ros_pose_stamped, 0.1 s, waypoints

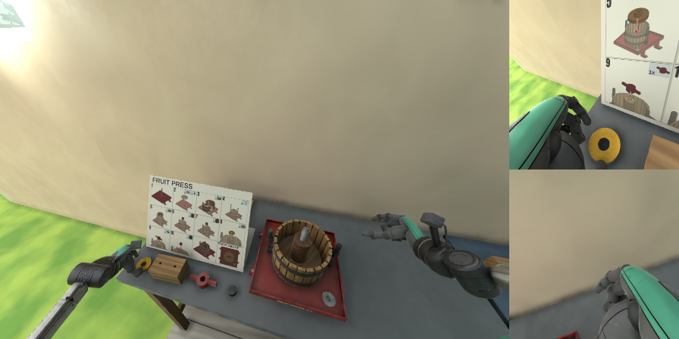R 401 -397 221, 59 48 -65, 64 -77 1, 47, tips 15 4 124, 15 89 125, 6 43 74, -10 40 66, -21 39 60. L 431 400 26, 14 -21 -97, -81 -59 1, 34, tips 15 -13 110, 15 -81 111, 6 -43 74, -10 -40 66, -22 -39 59. Base. Camera 93 -6 675, 81 -5 -58, -6 -100 0
right_pose: {position: {x: 0.4014, y: -0.3973, z: 0.2208}, orientation: {x: -0.852, y: -0.310, z: -0.397, w: 0.140}}
right_gripper: {position: 0.0472}
right_thumb: {thumb_x: 0.0148, thumb_y: 0.0040, thumb_z: 0.1244}
right_index: {index_x: 0.0147, index_y: 0.0893, index_z: 0.1251}
right_middle: {middle_x: 0.0063, middle_y: 0.0433, middle_z: 0.0742}
right_ring: {ring_x: -0.0098, ring_y: 0.0400, ring_z: 0.0659}
right_little: {little_x: -0.0210, little_y: 0.0394, little_z: 0.0596}
left_pose: {position: {x: 0.4305, y: 0.3999, z: 0.0264}, orientation: {x: 0.884, y: -0.449, z: 0.109, w: 0.062}}
left_gripper: {position: 0.0340}
left_thumb: {thumb_x: 0.0151, thumb_y: -0.0130, thumb_z: 0.1104}
left_index: {index_x: 0.0151, index_y: -0.0806, index_z: 0.1114}
left_middle: {middle_x: 0.0060, middle_y: -0.0434, middle_z: 0.0742}
left_ring: {ring_x: -0.0099, ring_y: -0.0402, ring_z: 0.0662}
left_little: {little_x: -0.0216, little_y: -0.0390, little_z: 0.0592}
base: {forward: 0.0000, left: 0.0000, turn_left: 0.000}

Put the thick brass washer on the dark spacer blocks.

right_pose: {position: {x: 0.4018, y: -0.3972, z: 0.2213}, orientation: {x: -0.852, y: -0.312, z: -0.397, w: 0.139}}
right_gripper: {position: 0.0476}
right_thumb: {thumb_x: 0.0138, thumb_y: 0.0035, thumb_z: 0.1243}
right_index: {index_x: 0.0147, index_y: 0.0894, index_z: 0.1251}
right_middle: {middle_x: 0.0063, middle_y: 0.0431, middle_z: 0.0739}
right_ring: {ring_x: -0.0099, ring_y: 0.0400, ring_z: 0.0660}
right_little: {little_x: -0.0207, little_y: 0.0394, little_z: 0.0596}
left_pose: {position: {x: 0.4362, y: 0.3940, z: 0.0040}, orientation: {x: 0.885, y: -0.448, z: 0.111, w: 0.062}}
left_gripper: {position: 0.0338}
left_thumb: {thumb_x: 0.0150, thumb_y: -0.0137, thumb_z: 0.1110}
left_index: {index_x: 0.0148, index_y: -0.0806, index_z: 0.1113}
left_middle: {middle_x: 0.0060, middle_y: -0.0435, middle_z: 0.0739}
left_ring: {ring_x: -0.0099, ring_y: -0.0403, ring_z: 0.0661}
left_little: {little_x: -0.0213, little_y: -0.0391, little_z: 0.0595}
base: {forward: 0.0000, left: 0.0000, turn_left: -0.001}
